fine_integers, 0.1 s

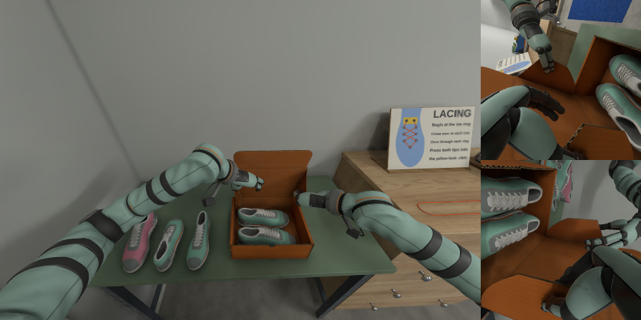R 525 -127 1003, 84 11 -54, -11 99 3, 0, tips 13 22 104, 17 32 102, 4 32 102. L 505 46 1029, 47 7 -88, -18 98 -2, 58, tips 13 -5 104, 18 -75 105, 3 -75 106. Base. Camera 140 12 1403, 81 12 -58, 13 -99 -1
52466,-12667,100291,-978,21350,937,0,1339,2241,10380,1671,3220,10155,417,3187,10218,50490,4643,102857,-2467,26406,348,5780,1272,-460,10443,1771,-7488,10541,311,-7513,10551,0,0,0

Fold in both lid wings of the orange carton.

51304,-12796,98856,-962,20048,1067,0,1654,5567,8870,1379,1477,8947,458,2693,9828,48970,4380,101613,-2431,26001,378,5422,1331,-800,10453,1721,-7451,10540,316,-7492,10549,7,17,0
